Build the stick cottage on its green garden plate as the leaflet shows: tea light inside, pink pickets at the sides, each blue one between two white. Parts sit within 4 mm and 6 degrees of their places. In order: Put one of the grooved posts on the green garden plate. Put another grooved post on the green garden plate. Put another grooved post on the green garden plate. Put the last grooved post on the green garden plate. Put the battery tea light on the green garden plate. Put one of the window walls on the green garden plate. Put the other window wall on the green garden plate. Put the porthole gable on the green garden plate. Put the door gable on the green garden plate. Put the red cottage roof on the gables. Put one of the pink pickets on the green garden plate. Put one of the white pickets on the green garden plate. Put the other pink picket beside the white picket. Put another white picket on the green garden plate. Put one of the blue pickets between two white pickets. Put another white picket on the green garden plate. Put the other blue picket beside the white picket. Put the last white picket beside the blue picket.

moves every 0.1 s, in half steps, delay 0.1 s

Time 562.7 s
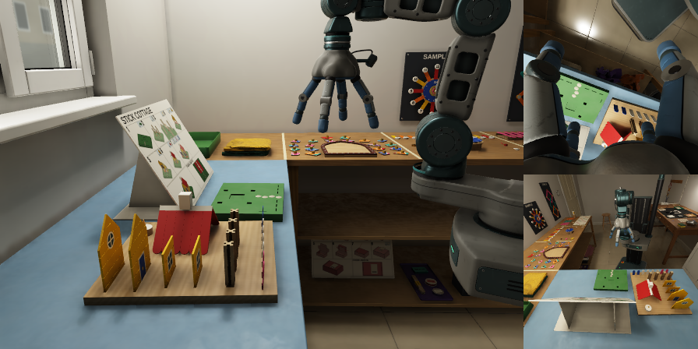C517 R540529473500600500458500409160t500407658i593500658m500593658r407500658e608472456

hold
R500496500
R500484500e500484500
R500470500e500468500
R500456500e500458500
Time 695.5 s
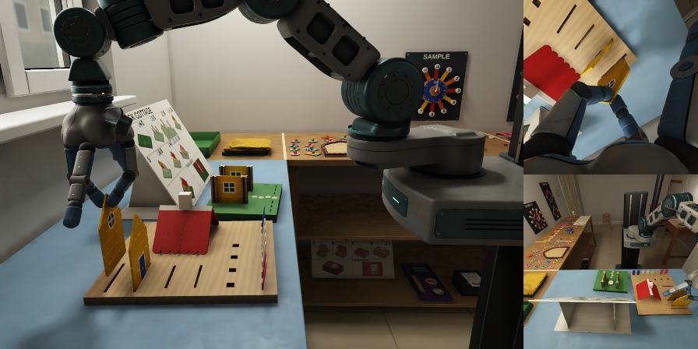C517 R431547400499600500400499499000t500493657i621500641m500509657r380500641e501466414

R529444587i493500505r507500505
R531452592500504500500i493500505r506500505
R533462596e535468539
R533470599501504499500i494500504r506500504
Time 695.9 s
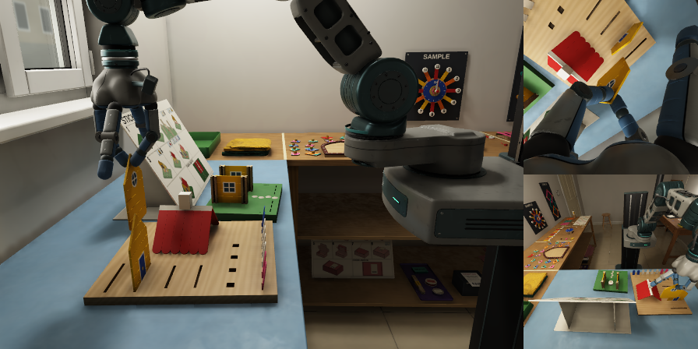C517 R438535418499600500400499502000t500493656i612500648m500509657r388500648e509456424

R536480598i494500504r503500502
R536488601501504499500
R536492604500504500500r501500501
R536494601500504500500
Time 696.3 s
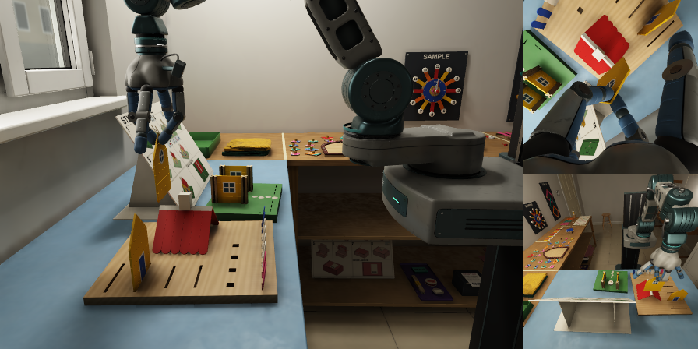C517 R445530440499600500400499504000t500493656i606500652m500509657r392500651e517451433

R536496601
R535496603501504499500i501500499r499500499
R535498603500504500500
R533498601500504500500
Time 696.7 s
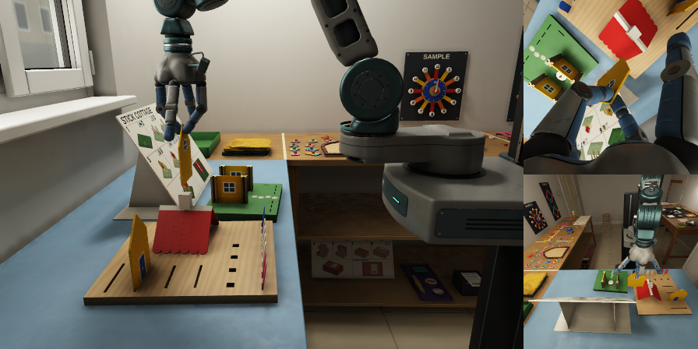C517 R453529462499600500400499507000t500493656i605500653m500509657r393500651e522448442

R535498603500504500500t500517489i497500501
R534500600501504499500
R533508596501504499500i495500502
R529516585500504500500i495500503
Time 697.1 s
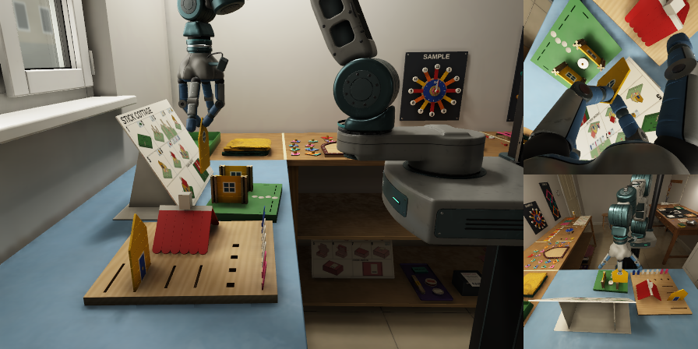C517 R461529484499600500400499510000t500493656i603500653m500509657r392500651e525447452

R522520560
R515520535
R506512514
hold
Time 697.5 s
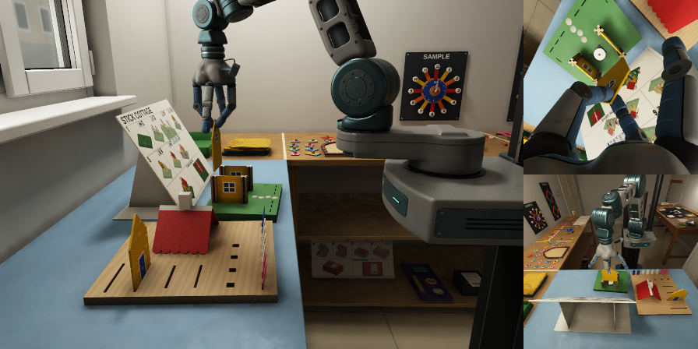C517 R466532497499600500401499511000t500493656i599500655m500509657r392500651e525448459

hold
hold
R499500499
R499502499501500501500
R500504497503500503500
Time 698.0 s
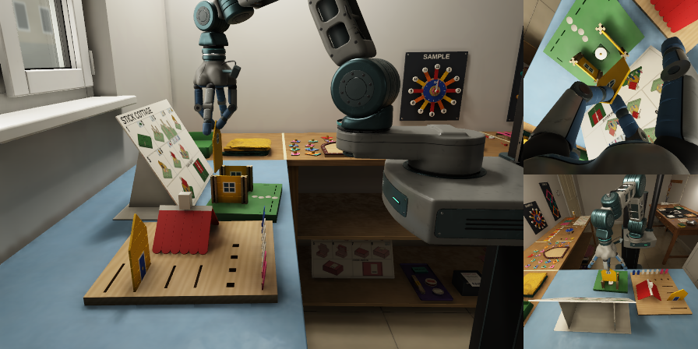C517 R466533498499600500401499511000t500493656i598500656m500509657r392500651e525448460

R501508499
R501510499
R500512500
R500510500
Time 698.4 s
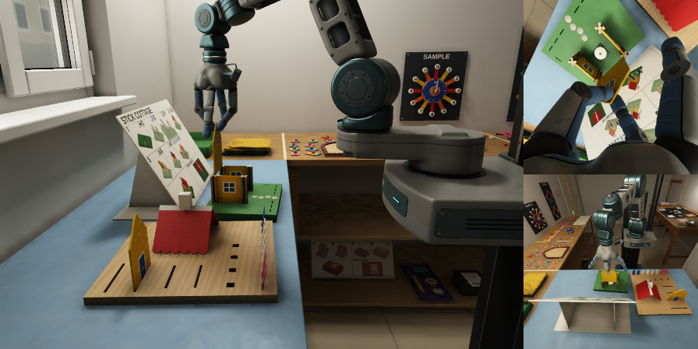C517 R466535497498600501401497511000t500493656i598500656m500509657r392500651e526448459

R500510500
R500508500
Ri501500499m500471479
hold
